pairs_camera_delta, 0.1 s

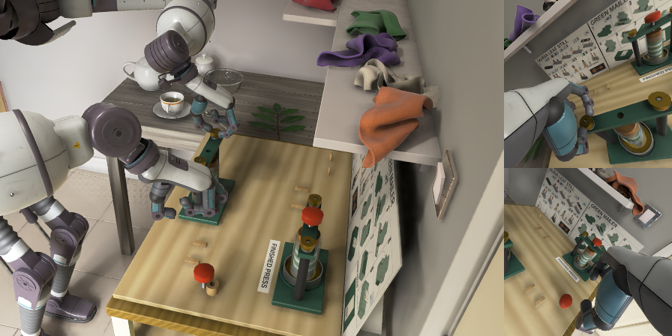R -124 98 899, -3 81 59, 99 -5 13, 29, tips 24 24 134, 25 92 135, 8 54 93. L -98 -93 1236, -3 80 60, -100 0 -5, 5, tips 11 -40 134, 39 -74 136, 9 -56 87. Base. Camera 841, 6 -81 -58

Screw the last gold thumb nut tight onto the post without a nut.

R: position x=+1 y=+0 z=+0 thumb thumb_x=+0 thumb_y=+0 thumb_z=+0 index index_x=+0 index_y=+0 index_z=+0 middle middle_x=+0 middle_y=+0 middle_z=+0 | L: position x=+1 y=+1 z=+2 rotation rx=+0.0 ry=-0.2 rz=+0.2 grip=+1 thumb thumb_x=-3 thumb_y=+1 thumb_z=-1 index index_x=+3 index_y=-2 index_z=-1 middle middle_x=+0 middle_y=+0 middle_z=-1 | base forward=+0 left=+0 turn_left=+0.0
